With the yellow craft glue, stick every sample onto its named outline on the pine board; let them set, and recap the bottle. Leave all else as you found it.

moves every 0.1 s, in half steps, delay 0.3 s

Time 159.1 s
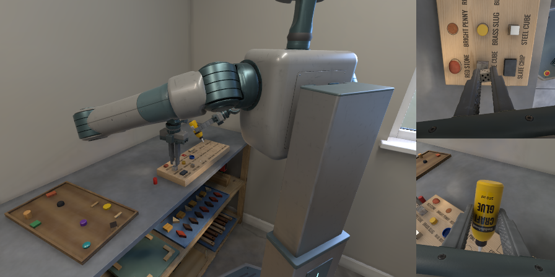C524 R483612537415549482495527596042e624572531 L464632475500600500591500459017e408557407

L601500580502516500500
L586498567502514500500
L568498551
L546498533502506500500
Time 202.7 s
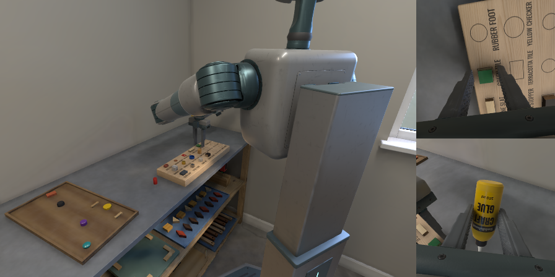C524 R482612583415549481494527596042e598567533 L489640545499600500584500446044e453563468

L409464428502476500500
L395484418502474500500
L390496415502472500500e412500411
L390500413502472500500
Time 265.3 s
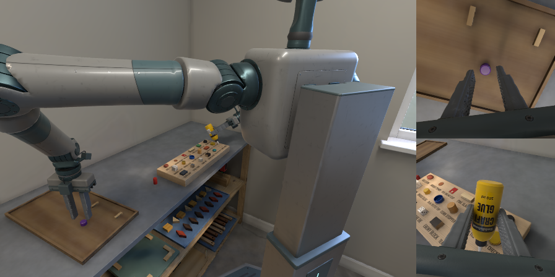C524 R506621550415550482495527596042e640577525 L389640391500600500600500498039e411512335

R511510496 L502530498
R511510496500500502500 L502528498
R511508496 L502524500
R510506496 L502516500
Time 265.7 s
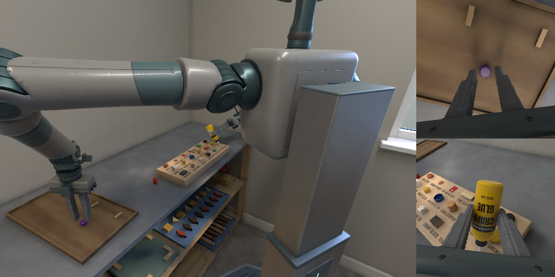C524 R507622549415550482495527596042e641577524 L389643391500600500600500497032e411514336

hold
hold
hold
hold
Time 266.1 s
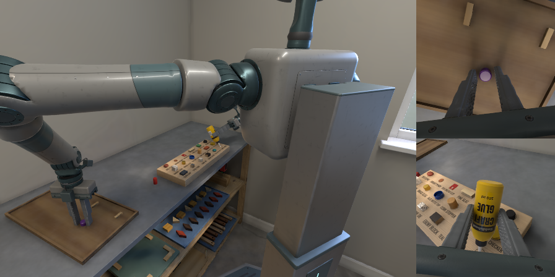C524 R509624549415549482495527596042e642578523 L389648391500600500600500497032e410517338

L504498499500500500485
hold
hold
hold
R500488500 L502484500500500500495
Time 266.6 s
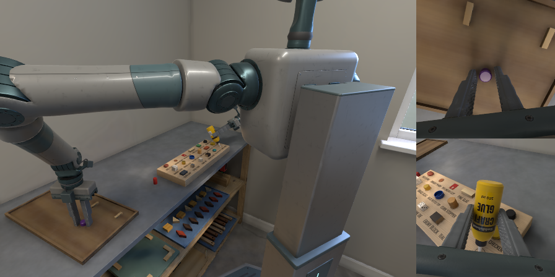C524 R509624549415549482495527596042e642578523 L389648391500600500600500497021e410518338

R494466503 L502458500
R492440515 L507426505e513464480
R498424535 L519400517e519454470
R514432560 L537402540
R534456583 L562428567
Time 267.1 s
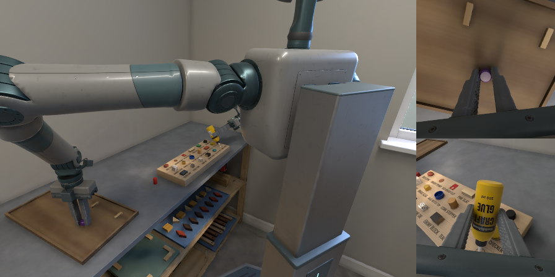C524 R508623549415549482495527596042e642578524 L389647391500600500600500497021e410516337

R547478598 L578460590
R549492595 L588484603
R543496584 L591494606
R533496563 L591498606
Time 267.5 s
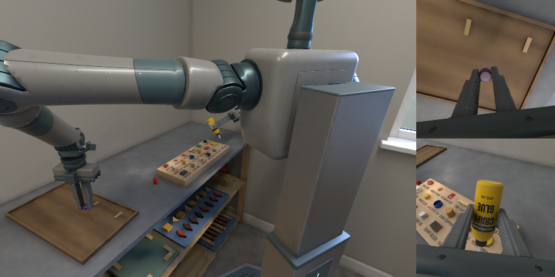C524 R510612557415549482495527596042e641573527 L394632397500600500600500497021e413510333

R525496540 L593500606
R516498522 L593500606
L593500608
L593500608e480600599
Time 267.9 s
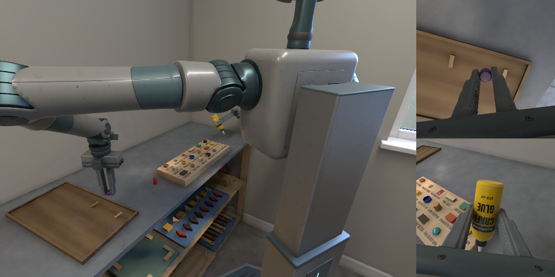C524 R517612572415549481494527596042e639571529 L409630414500600499600500497021e409520340

L593500608e486600608
L593500608e491596617
L593500608e499596628
L593500608e506590633
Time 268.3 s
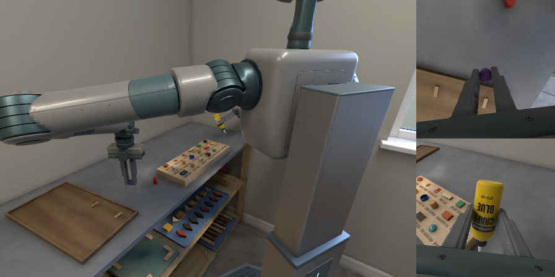C524 R518612575415549482495527596042e638571529 L424631432500600500600500497021e405536353

L593500608
L593500606
R502496498 L593500608
L593500606502498500500
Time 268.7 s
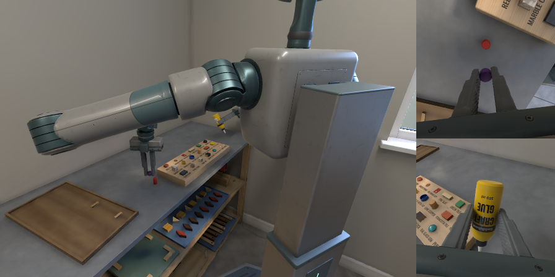C524 R518612575415549482495527596042e638571529 L439631450500600500600500497021e404552373

L593500606
L593500606
L593500608
L593500606
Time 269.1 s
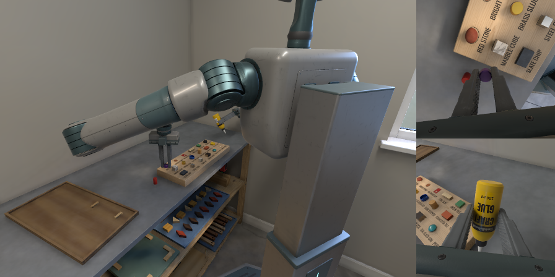C524 R518612575415549482495527596042e638570529 L454631467500600500600500497021e409564395

L593500606e567524635
L593500606
L591498606
L593500606
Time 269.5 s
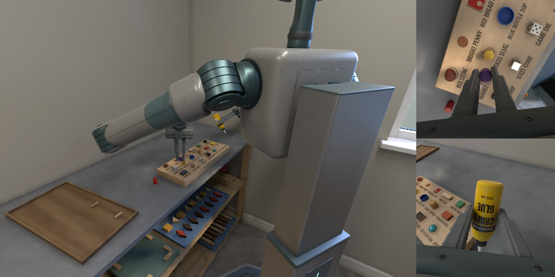C524 R518612575415549482495527596042e638570529 L469632485500600500600500498021e418572417

L591500606
L591500606
L591500606
L591500604
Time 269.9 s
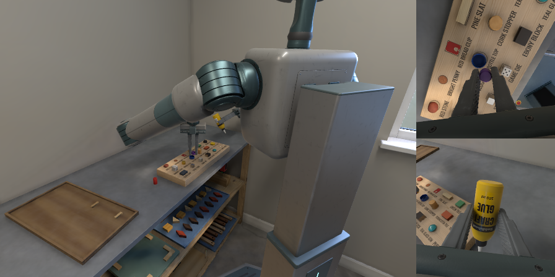C524 R518612575415549482495527596042e639571529 L484632503500600500600500498021e430575438

L591500604
L591498604
L588500601
L581498596
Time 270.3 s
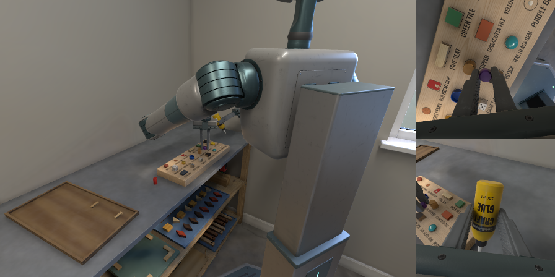C524 R518612575415549482495527596042e639571529 L500633521500600499600500497021e446575455

L571500581
L553498564
L536498543
L518498521
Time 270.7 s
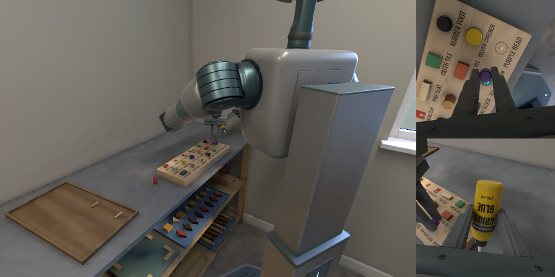C524 R519612575415549482495527596042e639571529 L514633538500600499600500498021e464572469

hold
hold
hold
hold
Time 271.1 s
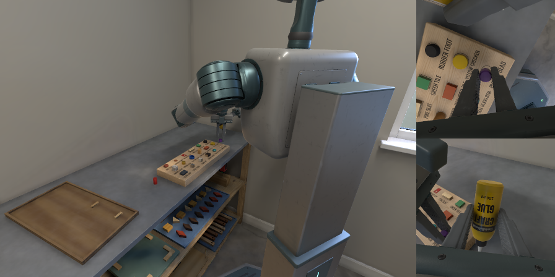C524 R519612575415549482495527596042e639571529 L522633547500600500600500498021e475569475

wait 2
R497496496 L497498494
R497496494
hold
L497498496
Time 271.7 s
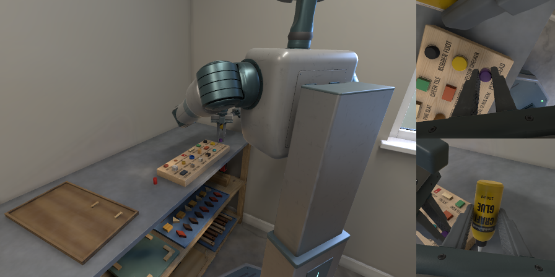C524 R519612575415549482495527596042e639571529 L522633547500600500600500497021e475569475

hold
hold
L500514490498500500500e504500501
L501530484
L499536484
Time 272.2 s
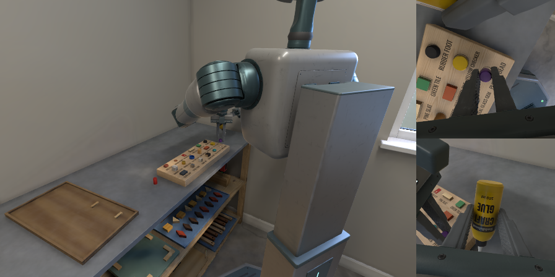C524 R518612575415549482495527596042e639571529 L522633547500600500600500498021e475569475

L500530488
L499524492
L499520494
hold
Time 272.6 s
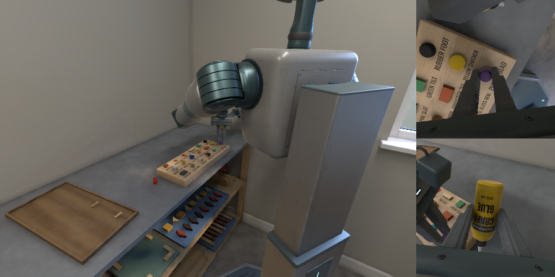C524 R518612575415549482495527596042e639571529 L522638545500600499600500498021e475570475

hold
hold
L499500496500500500513
hold
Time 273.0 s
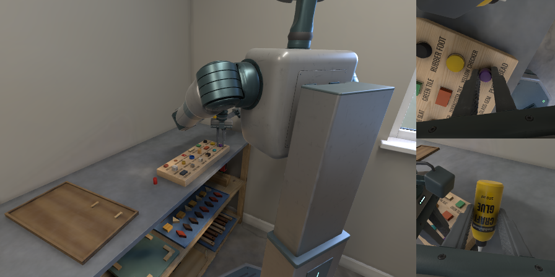C524 R518612575415549482495527596042e639571529 L522641545500600499600500498021e475572474

hold
hold
L500492498
L499468496
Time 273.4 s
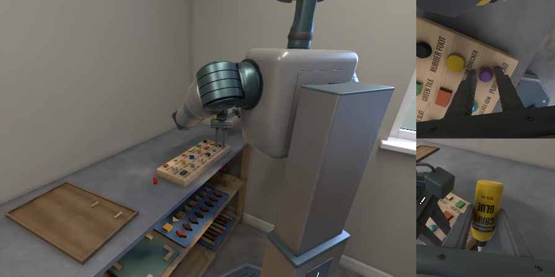C524 R518612575415549482495527596042e639571529 L522641545500600499600500498034e475572474

L495440493
L475424474
L453426449
L428450421
L413472403500500500500e392508437
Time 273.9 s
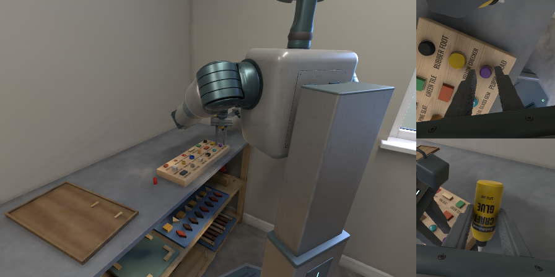C524 R518612575415549482495527596042e639571529 L522636545500600500600500497034e474571474

L403490395
L400496391
L400500391
L400500391
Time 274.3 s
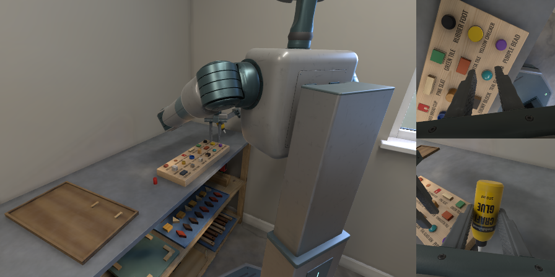C524 R518612575415549481495527596042e639571529 L510628533500600500600500498034e460571468

L400500391
L400498391
L400498391
L399498391
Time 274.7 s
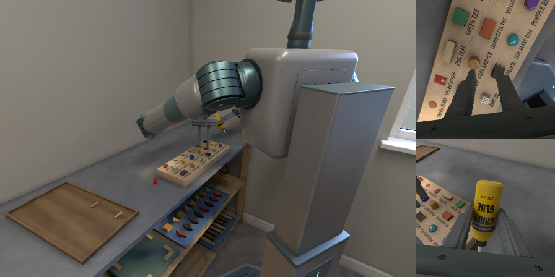C524 R518612575415549482495527596042e639571529 L494628516500600501600500498034e442573453

L400500391
L401498393
L403498393e430468376
L401498393e436462373
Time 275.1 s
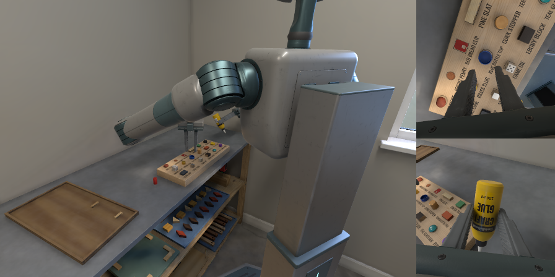C524 R518612575415549482495527596042e639571529 L477628499500600500600500497034e427573435

L401498393e442456370
L403498393500500500500
L403498393
L405504396
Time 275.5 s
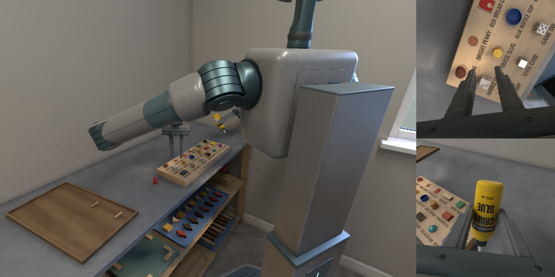C524 R518612575415549482495527596042e638571529 L461628481500600500600500498034e415568414

L421528414
L443552437
L467564463
L485558482
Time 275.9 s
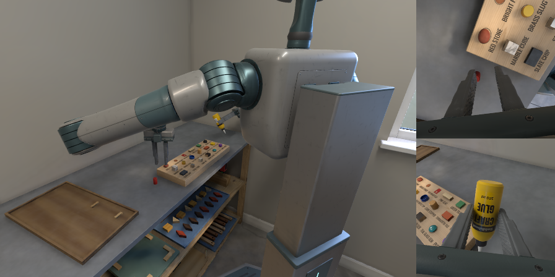C524 R518612574415549482495527596042e638571529 L444628465500600500600500498034e407560391

L497538494
L502518498
hold
hold
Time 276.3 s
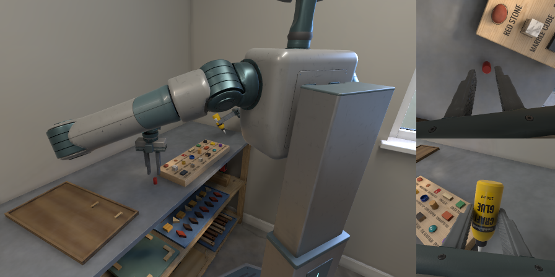C524 R518612575415549482495527596042e638571529 L438638458500600500600500497034e406559380

R502498498
hold
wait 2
L504498499
hold
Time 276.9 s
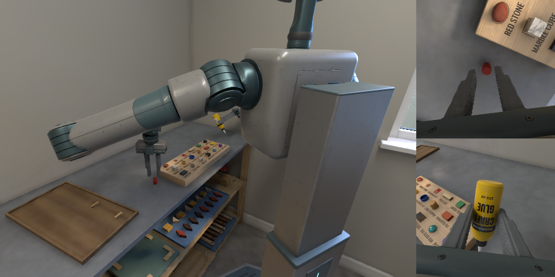C524 R518612575415549482495527596042e638571529 L438640458500600500600500497034e406560380

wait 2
L502514498
L504530497
L504540497
L502542498
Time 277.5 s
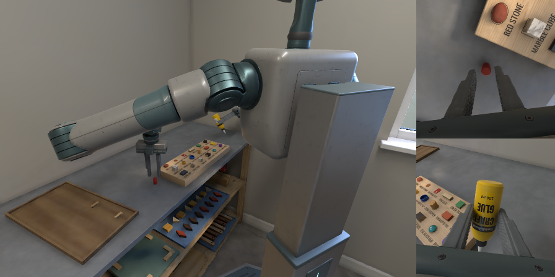C524 R518612575415549482495527596042e638571529 L439640459500600500600500497034e406560380

L502538498
L502532498
L502522498
hold
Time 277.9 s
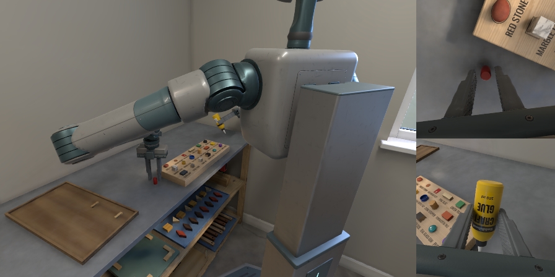C524 R518612575415549482495527596042e638571529 L439646458500600500600500498034e407562381

hold
hold
hold
R500496498491506497490 L502498500500500502477
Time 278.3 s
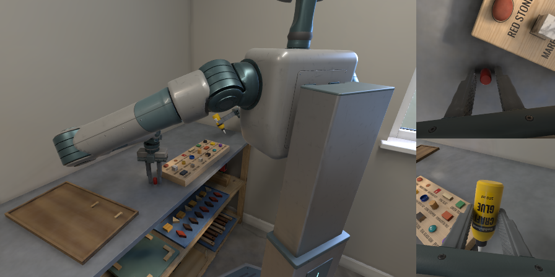C524 R518612575415549482495527596042e638571529 L439650458500600500600500497034e408564381

R495496497483512493500
R491494497474518488500
R489492496469522485500 L500492498500500500500
R489492496465526484500e490472516 L500468498
R487494494463528484500e490472516 L502438500
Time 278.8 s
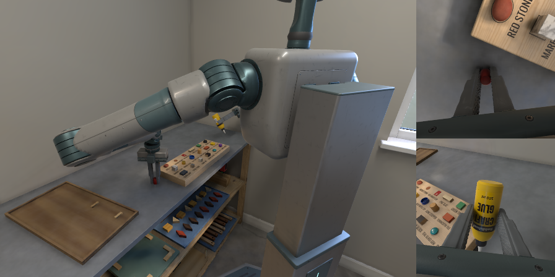C524 R517612574415550482499533594041e638570529 L439650458499600500600501497017e408565381

R487492494463528484500 L507404503500500500490
R489494494463528484500 L512384508502500500500
R489492494463528484500 L527386528509494494500
R489494494461528484500 L543400550518488489500e491476520
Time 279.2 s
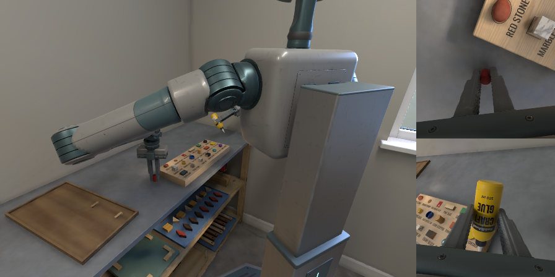C524 R515611574417554484516550585041e638566531 L439644459500600500600501497017e408563381

R487492494461526484500 L563422575528482485500e497492529
R487494494461526484500 L574436593534478482500e504512534
R487492494462526482500 L582446602537476482500e509526539
R489494494462528482500 L585448605539476479500
